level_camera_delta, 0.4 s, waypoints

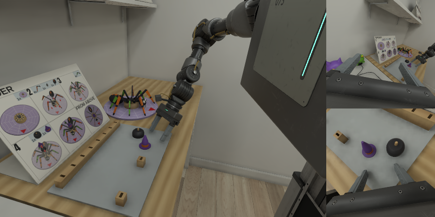R 1 458 692, -46 82 -33, -58 0 81, 74. L -223 180 86, -45 15 88, 89 4 44, 110. Base. Camera 485, 2 44 90, 100 -5 0

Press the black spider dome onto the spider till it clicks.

R500499500501500500465 L500500499 B500500500
